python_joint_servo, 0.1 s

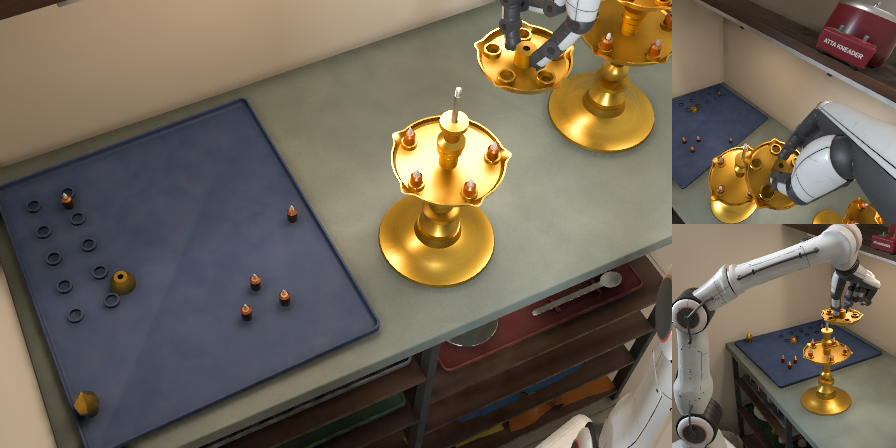R joints 44 -2 73 2 112 -73, 477 -172 379, -1 29 -96, 100 9 2, 7, tips 22 48 176, 22 88 178, 9 64 89, -14 61 79, -31 60 72. Torso joints 283. Base. Camera -40 506 1182, 46 -34 -82, -60 -80 -1
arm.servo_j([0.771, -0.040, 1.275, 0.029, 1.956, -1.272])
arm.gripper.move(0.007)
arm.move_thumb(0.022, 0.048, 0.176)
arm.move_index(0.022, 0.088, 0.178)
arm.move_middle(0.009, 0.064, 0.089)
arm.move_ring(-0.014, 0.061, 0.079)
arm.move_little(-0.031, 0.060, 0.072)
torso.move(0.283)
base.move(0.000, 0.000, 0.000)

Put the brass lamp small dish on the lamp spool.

arm.servo_j([0.747, -0.057, 1.292, 0.033, 1.935, -1.243])
arm.gripper.move(0.000)
arm.move_thumb(0.025, 0.066, 0.170)
arm.move_index(0.025, 0.070, 0.172)
arm.move_middle(0.009, 0.065, 0.089)
arm.move_ring(-0.015, 0.062, 0.079)
